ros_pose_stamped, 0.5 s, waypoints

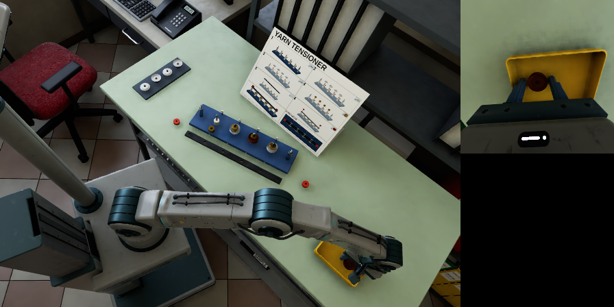R 630 -381 18, 0 0 -100, -36 93 0, 49. Base. Camera 145 -299 1040, 25 38 -89, 90 -42 7
pose: {position: {x: 0.6298, y: -0.3808, z: 0.0182}, orientation: {x: -0.182, y: 0.983, z: 0.000, w: 0.001}}
gripper: {position: 0.0492}
base: {forward: 0.0000, left: 0.0000, turn_left: 0.000}

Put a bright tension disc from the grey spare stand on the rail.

pose: {position: {x: 0.6276, y: -0.3764, z: 0.0413}, orientation: {x: -0.184, y: 0.983, z: 0.000, w: 0.001}}
gripper: {position: 0.0522}
